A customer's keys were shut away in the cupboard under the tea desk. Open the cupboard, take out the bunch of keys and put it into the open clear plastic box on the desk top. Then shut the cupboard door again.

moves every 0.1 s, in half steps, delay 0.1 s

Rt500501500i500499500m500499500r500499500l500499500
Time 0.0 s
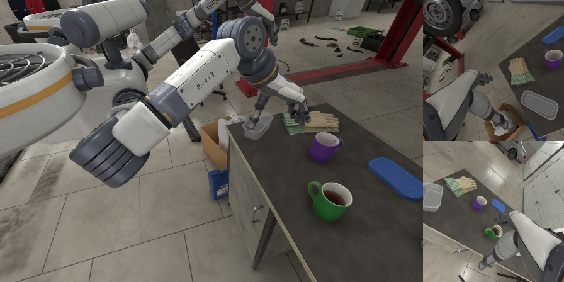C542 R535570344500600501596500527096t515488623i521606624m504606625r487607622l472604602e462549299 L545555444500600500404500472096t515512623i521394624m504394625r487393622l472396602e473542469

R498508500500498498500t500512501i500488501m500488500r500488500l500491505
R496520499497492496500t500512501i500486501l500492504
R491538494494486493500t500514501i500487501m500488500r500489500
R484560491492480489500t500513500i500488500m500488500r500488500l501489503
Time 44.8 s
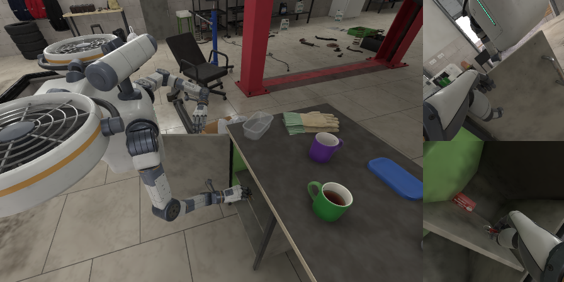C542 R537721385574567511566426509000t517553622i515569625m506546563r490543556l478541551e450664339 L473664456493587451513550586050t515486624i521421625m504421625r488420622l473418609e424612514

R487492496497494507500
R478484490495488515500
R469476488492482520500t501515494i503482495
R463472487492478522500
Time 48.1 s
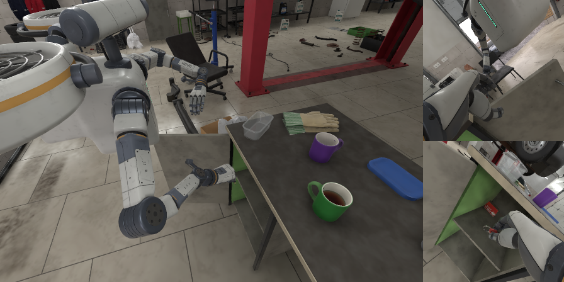C542 R512675378524595517579470554000t517553623i516569625m506545563r490543556l478541551e456604302 L473634456493587451513550586050t515486624i521421625m504421625r488420622l473418609e424584514

R500464500e500464502 L500464500e500464500
R500464500e500462502 L500464500e500462500
R500460502e500460500 L500460500e500460500
R500458500t500515494e500460500 L500460500e500460500
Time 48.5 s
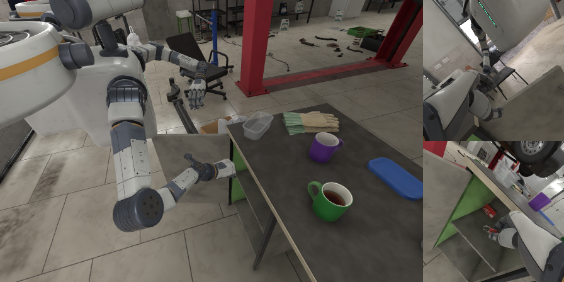C542 R512665378524595517579470554000t517553623i516569625m506545563r490543556l478541551e456594302 L473625456493587451513550586050t515486624i521421625m504421625r488420622l473418609e424574514

R502458500e500460500 L500460500e500460500
R500460500e500460500 L500460500e500460500
R500460500t500516492e500460500 L500460500e500460500
R500466500e498464502 L500466500e502462500
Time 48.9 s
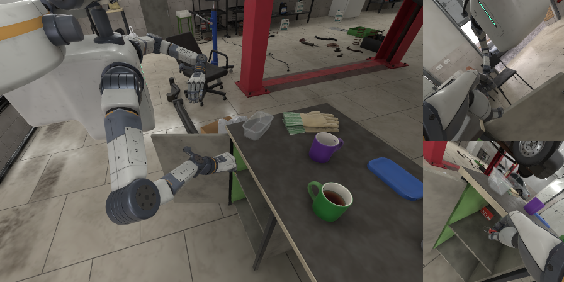C542 R512658378524595517579470554000t516552623i516568625m506546563r490543556l478541551e456587302 L473617456493587451513550586050t515486624i521421625m504421625r488420622l473418609e424567514

R500476500e497472505 L500476500e504468499
R500488500e497486505 L500488500e502482500
hold
hold
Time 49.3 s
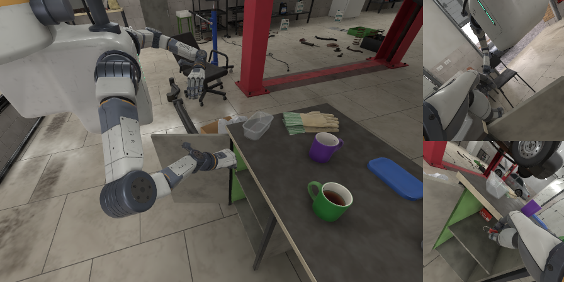C542 R512653378524595517579470554000t516553623i516569625m506545563r490543556l478541551e456582302 L473613456492587451513550586050t515486624i521421625m504421625r488420622l473418609e425561514

R501484504500498500500 L500498500
R502466510498496500500
R504442520498492500500
R506422527498488502500
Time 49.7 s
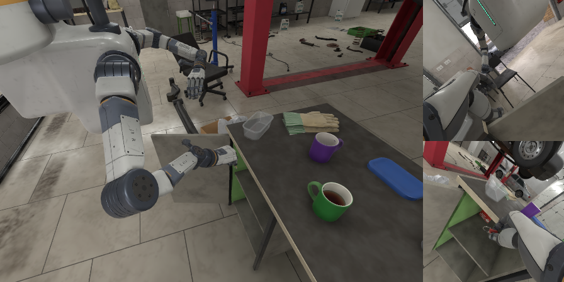C542 R512648379524596517578471556000t516553623i516569625m506545563r490543556l478541551e457580302 L473613456493587451513550586050t515486624i521421625m504421625r488420622l473418609e424561514

R509410533498488502500
R511410536497490505500
R521418543497492507500
R533426552498496509500
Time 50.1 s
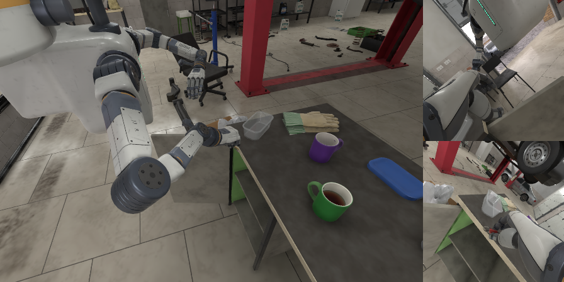C542 R514629387520597517573474563000t516553623i516569625m506545563r490543556l478541551e465571300 L473613456493587451513550586050t515486624i521421625m504421625r488420622l473418609e424561514

R545442560498500511500
R554456567496504513500
R561472569497508515500
R563484567497512515500
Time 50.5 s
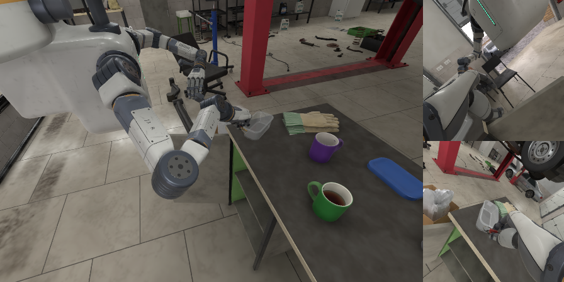C542 R524618401511598514576482562000t516553623i516569625m506545563r490543556l478541551e478578310 L473613456493587451513550586050t515486624i521421625m504421625r488420622l473418609e424561514

R564490567496514513500
R565492568496512513500e562508594
R564492567496512513500
R561492559496514513500
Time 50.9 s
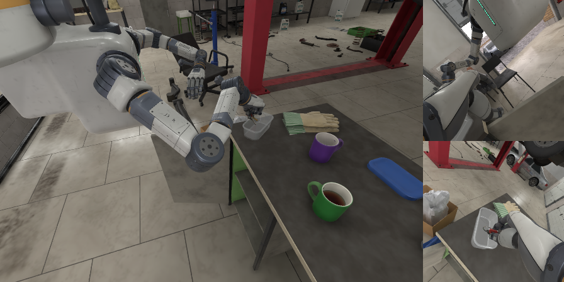C542 R539616417500599510583495555000t516553623i516569625m506545563r490543556l478541551e495583336 L473613456493587451513550586050t515486624i521421625m504421625r488420622l473418609e424561514

R546494546498510509500
R531498531499506504500
R517500513500504502500
hold
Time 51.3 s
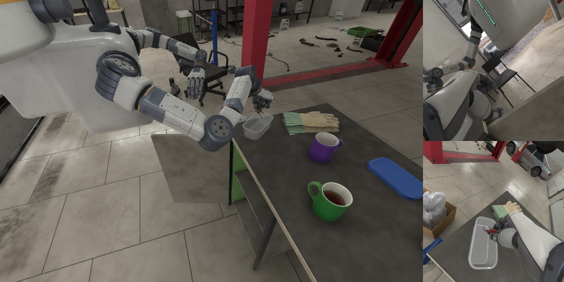C542 R545615425494599509586500551000t516553623i516569625m506545563r490543556l478541551e499582346 L473613456493587451513550586050t515486624i521421625m504421625r488420622l473418609e424561514

hold
hold
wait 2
R500514500500498500500
R498532498500496498500
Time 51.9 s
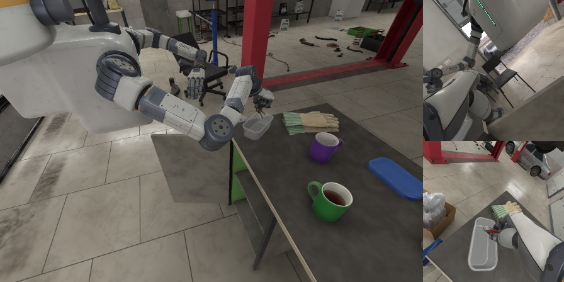C542 R546615425495599509586500550000t516553623i516569625m506545563r490543556l478541551e499582347 L473613456493587451513550586050t515486624i521421625m504421625r488420622l473418609e424561514

R498550498500496500500
R500558498500498500500
R498560500
R498554500
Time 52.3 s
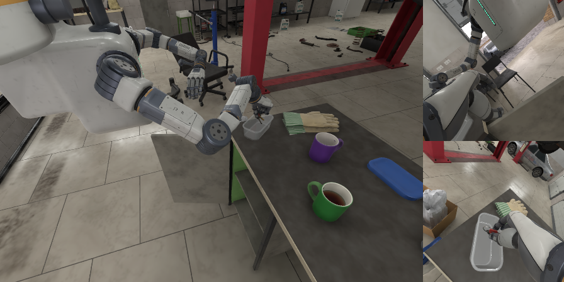C542 R545627424495599509585500552000t516553623i516569625m506545563r490543556l478541551e496586346 L473613456493587451513550586050t515486624i521421625m504421625r488420622l473418609e424561514

R500538500
R500524500
hold
R500504500
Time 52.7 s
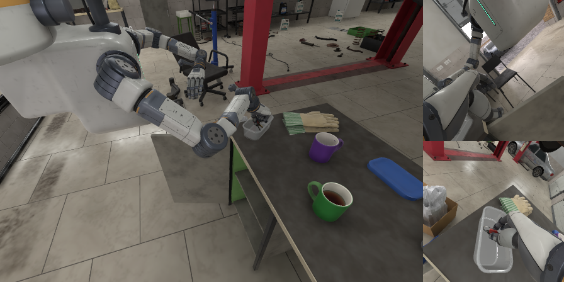C542 R545634424495599509585500552000t516553623i516569625m506545563r490543556l478541551e495588347 L473613456493587451513550586050t515486624i521421625m504421625r488420622l473418609e424561514

hold
hold
hold
R500504500
R500508500
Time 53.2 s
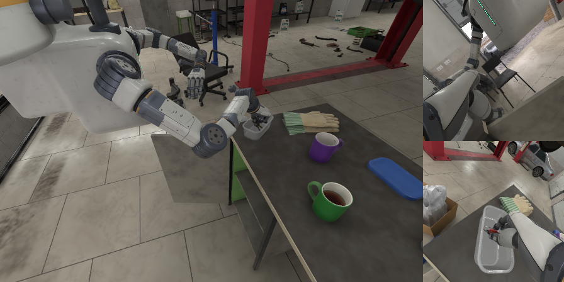C542 R545635424495599509585500552000t516553623i516569625m506545563r490543556l478541551e494589347 L473613456493587451513550586050t515486624i521421625m504421625r488420622l473418609e424561514

R500512500
R500510500
R500500500
hold
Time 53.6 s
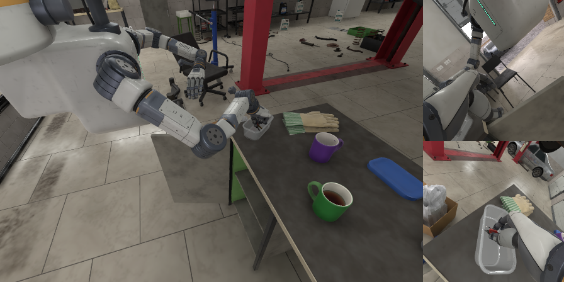C542 R545636424495599509585500552000t516553623i516569625m506545563r490543556l478541551e494589347 L473613456493587451513550586050t515486624i521421625m504421625r488420622l473418609e424561514

R500498500
hold
hold
hold
R500500500t500512495i501486496
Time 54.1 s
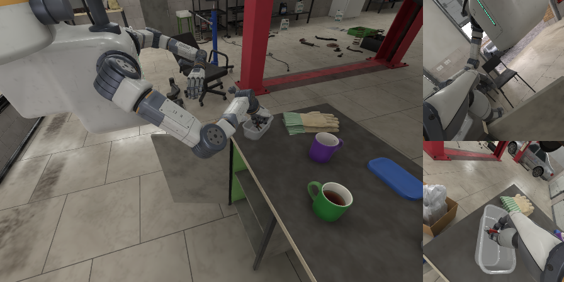C542 R545636424495599509585500552000t516553623i516569625m506545563r490543556l478541551e494589347 L473613456493587451513550586050t515486624i521421625m504421625r488420622l473418609e424561514

Rt500505498i500495499
Rt500499500i500501500
Rt500497499i501503500
Rt500495499i501504500
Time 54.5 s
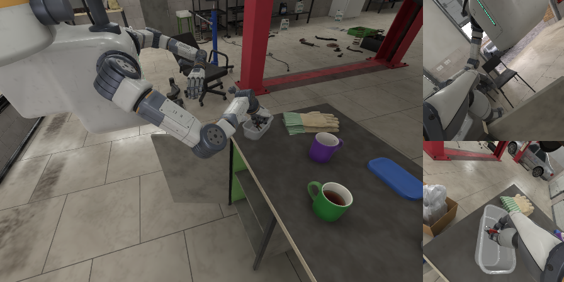C542 R545636424495599509585500552000t516551623i515571625m506545563r490543556l478541551e494589347 L473613456493587451513550586050t515486624i521421625m504421625r488420622l473418609e424561514

Rt499480499i500505500m500501503r500500503l501499503
Rt499480501i499503500m500499504r500498506l500499503
Rt499485502i499498500m500500506r500499503l500499503
Ri499494500m500500506r500498505l501498503
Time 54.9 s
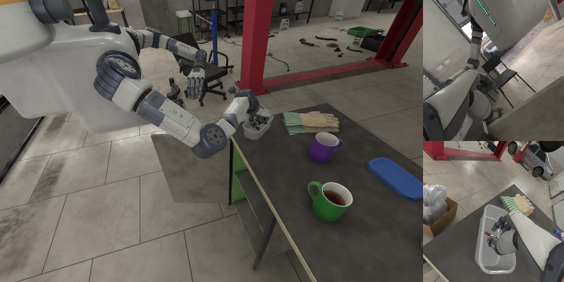C542 R545636424495599509585500552009t516536622i516575625m506545565r490542559l478540554e494589347 L473613456493587451513550586050t515486624i521421625m504421625r488420622l473418609e424561514

Rt500498501i500492500m500500506r500499504l501498503
Ri500492500m500500503r500499504l501499503
Rm500500502
Rm500500501r500500502l500500501
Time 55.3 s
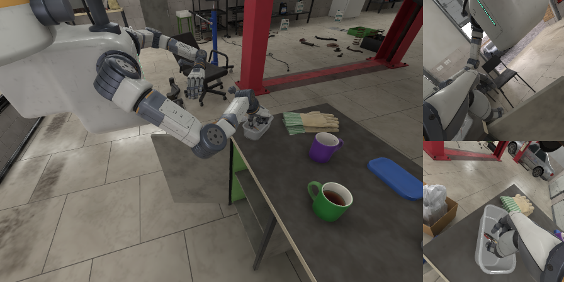C542 R545636424495599509585500552012t515530624i515567625m506545572r490541564l479538557e494589347 L473613456493587451513550586050t515486624i521421625m504421625r488420622l473418609e424561514

Rl500500501
Rm500499501
Rl500501501
Rm500499501
L500510500502498500500
R500498500m500500501 L498522498504496501500
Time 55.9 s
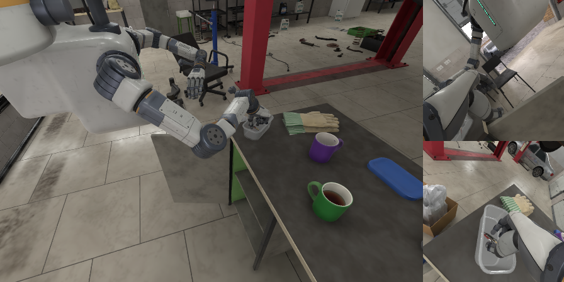C542 R545636424495599509585500552010t515530624i515564625m506544574r490541566l478539559e494589347 L473613456493587451513550586050t515486624i521421625m504421625r488420622l473418609e424561514

R500488500 L495542497508492500500
R500472500 L495560495510488500500
R500452500 L495574495513486502500
R500436500 L495580497515484501500
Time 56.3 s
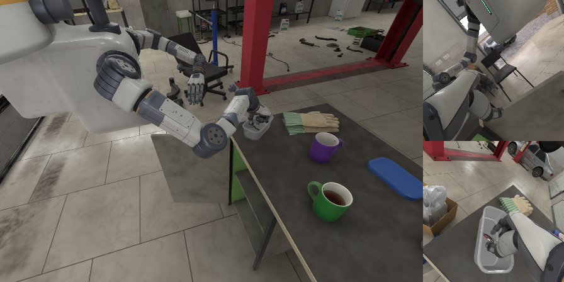C542 R545633424495599509585500552009t515530624i515564625m506544574r490541566l478539559e495588347 L472621456495589455508545589050t515486624i521421625m504421625r488420622l473418609e424563514

R501428494 L495582495516484501500
R501428485 L494582493516484501500
R502436461 L495584495516484501500e509522492
R503450434 L495582495515484501500e513520491
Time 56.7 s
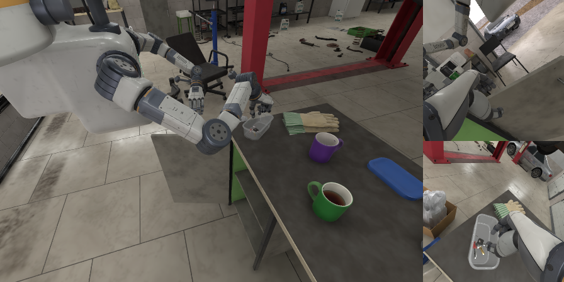C542 R545618423495599509585499552009t515530624i515564625m506544574r490541566l478539559e498583345 L471640455498594466497534594050t515486624i521421625m504421625r488420622l473418609e424567513

R503462416 L495582495516484501500
R504466409 L494582493516484501500
R505470411 L494576493515486501500
R503472416 L497570495513486502500
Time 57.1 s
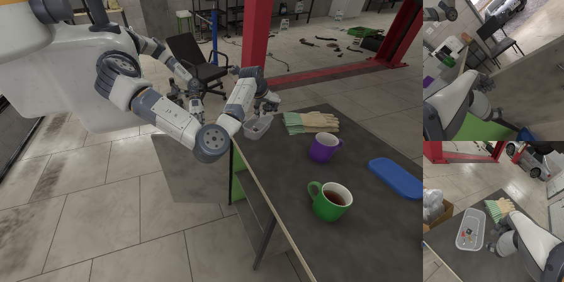C542 R546607403495599509585499552009t515530624i515564625m506544574r490541566l478539559e494577328 L470660454500598478483522596050t515486624i521421625m504421625r488420622l473418609e427575509

R503480436 L498552498510490500500
R502488459 L498532498508494498500
R502494479 L500516500
L500504500
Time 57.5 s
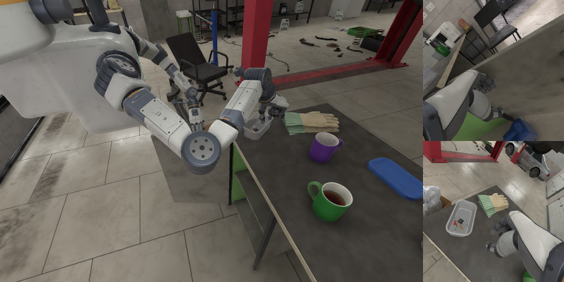C542 R547603392495599509585499552009t515530624i515564625m506544574r490541566l478539559e491574321 L470670454501599484477515596050t515486624i521421625m504421625r488420622l473418609e428579507

hold
hold
Rt500495500i500505500 L499500486
Rt500483500i500517500 L499500465498498500500
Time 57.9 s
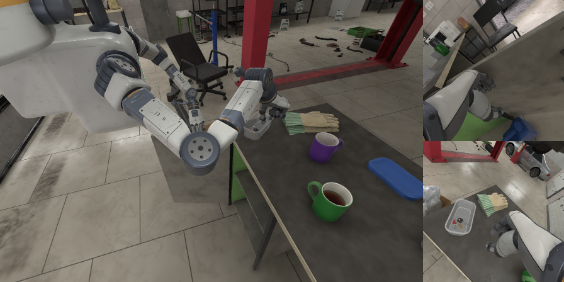C542 R547603391495599509585499553009t515530624i515564625m506544574r490541566l478539559e491574321 L470671454501599485477515596050t515486624i521421625m504421625r488420622l473418609e428579507

Rt500476500i500524500 L497500444498492498500e513506493
L496500427494486493500e511512492
Rt500489500 L497500413489482488500
L500502410489476484500m500495500
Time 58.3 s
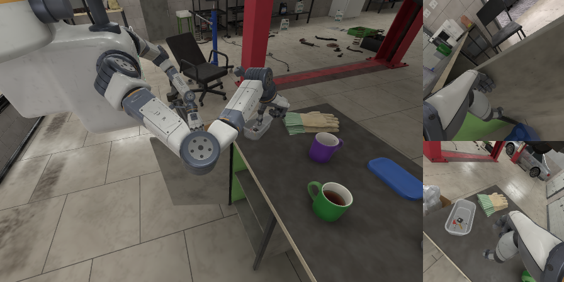C542 R547603391495599509585500552042t515508624i515587626m506544574r490541566l478539559e491574321 L470671443505598483471518594048t515486624i521421625m504425625r488420622l473418609e429581506

L505502415488472482500m500495500
L510504418490472482500
L510504420492472481500
L508506419492474481500m501498500
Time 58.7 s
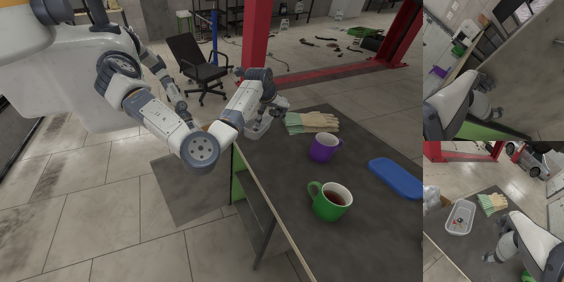C542 R547603391495599509585500552047t515504625i515589625m506544574r490541566l478539559e491574321 L472672423523595478455531584050t515486624i521421625m504420625r488420622l473418609e422594497

L508510419494474481500
L513512424494476483500e437564413
R500500500 L523514430495480485500e444556403
L534514436497482486500e459546398
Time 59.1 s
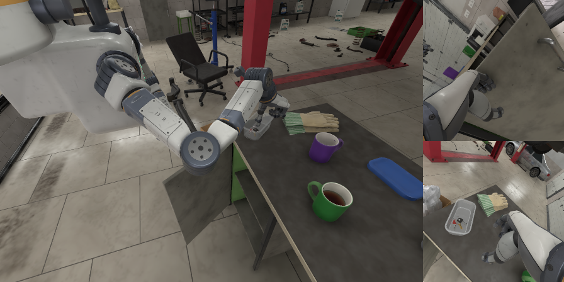C542 R547603391495599509585500552047t515504625i515589625m506544574r490541566l478539559e491574321 L475673408537590479446540574050t515486624i521421625m504421625r488420622l473418609e413605484

L543514442498488490500
L549518447497492495500
R500500500 L556518454495496495500
L561516459495498495500
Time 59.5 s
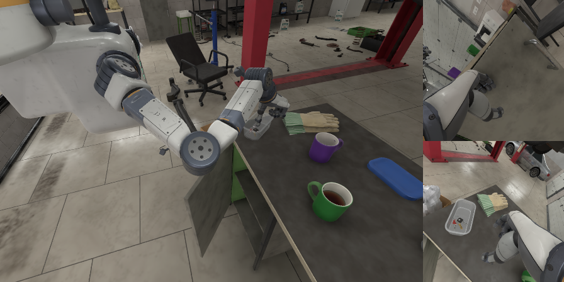C542 R547603391495599509585500552047t515504625i515589625m506544574r490541566l478539559e491574321 L484677395546587481442546567050t515486624i521421625m505420625r488420622l473418609e411613466

L565510470497498496500m499500500
L569504480498498498500m499501500
L565502489496498499500m500502500
L558502496496498499500
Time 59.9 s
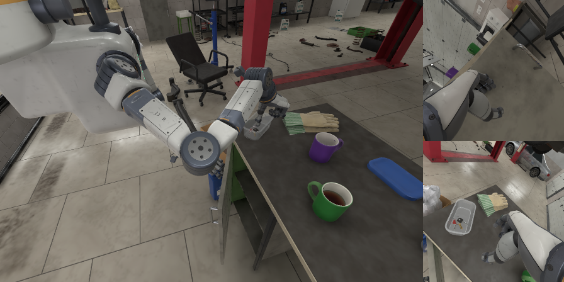C542 R547603391495599509585500552047t515504625i515589625m506544574r490541566l478539559e491574321 L498679388549585479442550565051t515486624i521421625m504419625r488420622l473420609e427614459

L547502501498498498500l499498500
L537500503
L527500503500500498500l499499500
L523500503l499500500
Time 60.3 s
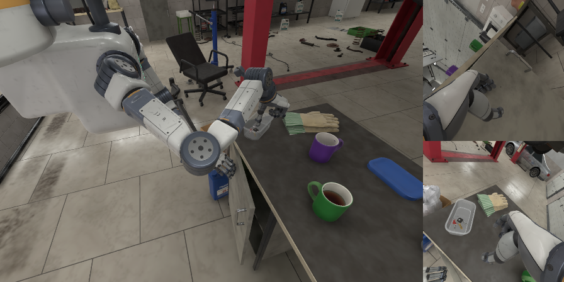C542 R547603391495599509585500552047t515504625i515589625m506544574r490541566l478539559e491574321 L510679388551583478442552563050t515486624i521421625m504421625r488420622l473418609e439611456

L519500502498500498500
L517500503
L515502503
L513502504
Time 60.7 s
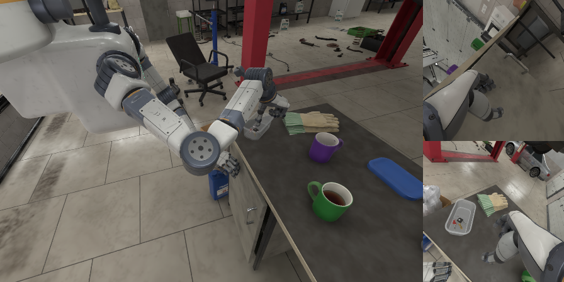C542 R547603391495599509585500552047t515504625i515589625m506544574r490541566l478539559e491574321 L514679389552583477442553562050t515486624i521421625m504421625r488420622l473418609e442610455

L511500502
L509500502500498500500
L499498504
L485494507
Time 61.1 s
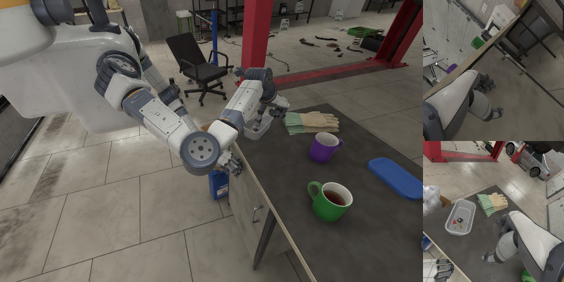C542 R547603391495599509585500552047t515504625i515589625m506544574r490541566l478539559e491574321 L516679389552583477442553562050t515486624i521421625m504421625r488420622l472418609e445609454

L458488513
L430480518e427516552
L419474523e413514552
L419474523e409508543
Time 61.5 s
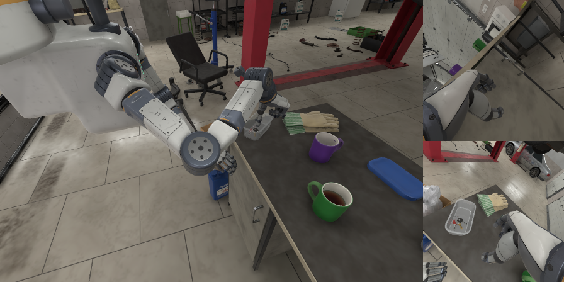C542 R547603391495599509585500552047t515504625i515589625m506544574r490541566l478539559e491574321 L505676393552583478442553562050t515486624i521421625m504421625r488420622l472418609e429612464

L438480517e430502528
L457488511e457498519
L478494504e479498508
Le493498504
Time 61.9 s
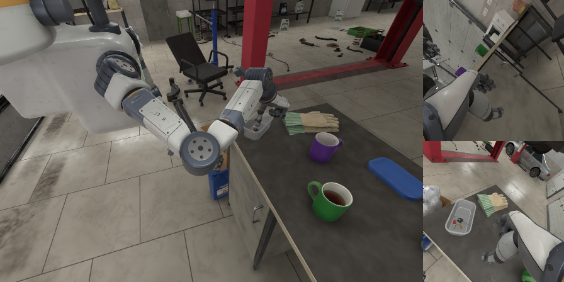C542 R547603391495599509585500552047t515504625i515589625m506544574r490541566l478539559e491574321 L494672395552582477442553562050t515486624i521421625m504421625r488420622l472418609e419613468

hold
hold
hold
hold
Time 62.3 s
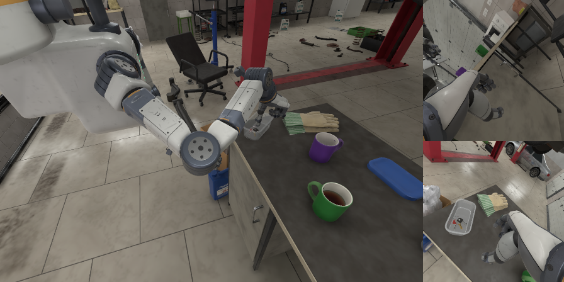C542 R547603391495599509585500552047t515504625i515589625m506544574r490541566l478539559e491574321 L493672396552583477442553562050t515486624i521421625m504421625r488420622l472418609e418613468

hold
hold
hold
hold
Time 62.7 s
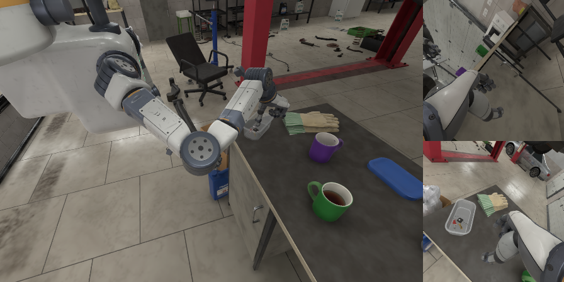C542 R547603391495599509585500552047t515504625i515589625m506544574r490541566l478539559e491574321 L493672396552583477442553562050t515486624i521421625m504421625r488420622l472418609e418613468

done
